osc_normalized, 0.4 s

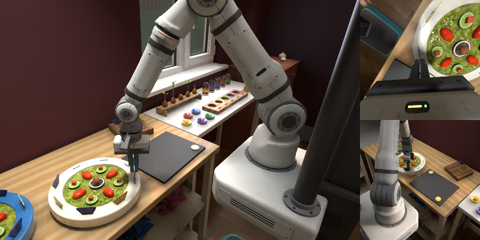R 412 296 894, -1 0 -100, 72 69 -1, 4. Base. Camera -101 689 1406, 56 -69 -45, -77 -64 3

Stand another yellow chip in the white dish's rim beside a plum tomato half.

[0.372, -0.345, 0.030, 0.003, 0.000, -0.294, 0.99, 0.000, 0.000, 0.000]
